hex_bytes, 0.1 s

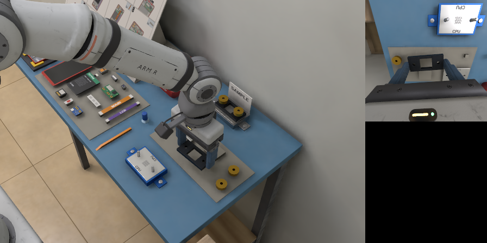R 30 735 535, 0 100 0, -71 0 71, 79. Camera 792, 0 76 65, 100 0 0

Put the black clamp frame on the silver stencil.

8C78AE7F37F9809830508
